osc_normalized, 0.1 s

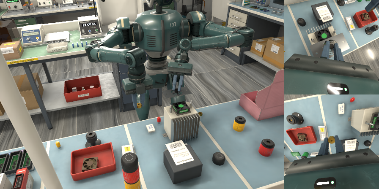R 576 -184 234, 0 -1 -100, -25 97 -1, 21. L 470 3 222, 59 -29 -75, -44 -90 0, 15. Base. Camera 1288 -219 756, -83 6 -55, 11 99 -5

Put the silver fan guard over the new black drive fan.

[0.000, 0.000, 0.000, 0.000, 0.000, 0.000, 1.00, 0.019, 0.004, -0.001, 0.000, 0.000, 0.000, 1.00, 0.000, 0.000, 0.000]
